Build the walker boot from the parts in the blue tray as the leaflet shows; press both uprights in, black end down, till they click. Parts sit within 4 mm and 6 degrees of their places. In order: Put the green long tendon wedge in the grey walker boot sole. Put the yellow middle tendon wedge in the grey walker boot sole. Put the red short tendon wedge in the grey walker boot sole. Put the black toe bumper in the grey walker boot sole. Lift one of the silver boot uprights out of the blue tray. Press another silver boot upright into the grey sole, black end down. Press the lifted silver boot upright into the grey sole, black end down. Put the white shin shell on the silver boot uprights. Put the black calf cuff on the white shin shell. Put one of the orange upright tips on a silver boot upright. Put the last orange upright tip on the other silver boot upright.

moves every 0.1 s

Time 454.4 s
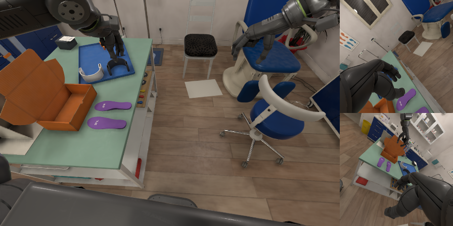C554 R560560346500600500407500536054t512506605i520572606m505573605r491534555l482533550e613534275 L457562353500600500492500400024t513479604i520443606m506443605r491466556l482468550e392526288 E508554

B513480509
B511483508
B509486507
B507489505
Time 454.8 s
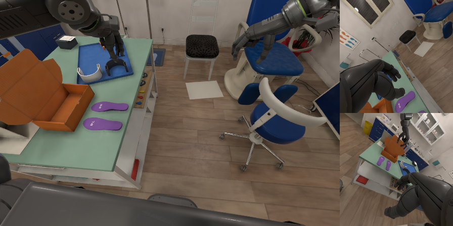C554 R560560346500600500407500536054t512506605i520572606m505573605r491534555l482533550e613534275 L457562353500600500492500400024t513479604i520443606m506443605r491466556l482468550e391526288 E508554

B505492504
B504495502
hold
B502499501
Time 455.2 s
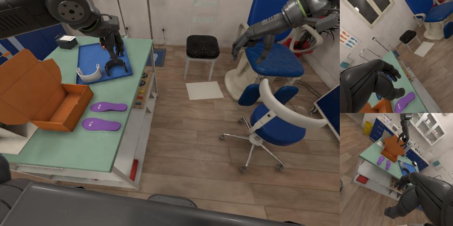C554 R560560346500600500407500536054t512506605i520572606m505573605r491534555l482533550e613534275 L457562353500600500492500400024t513479604i520443606m506443605r491466556l482468550e391526288 E508554

B506498503
B512497505
B518496507
B523494509
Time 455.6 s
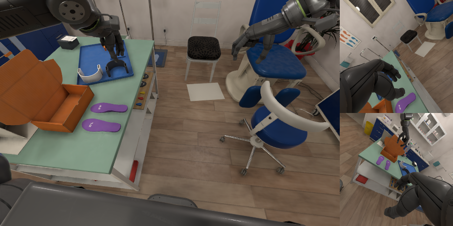C554 R560559346500600500407500536054t512506605i520572606m505573605r491534555l482533550e614534277 L458562354500600500492500400024t513479604i520443606m506443605r491466556l482468550e393526290 E508554

B528492511
B533491513
B537491515
B541490516
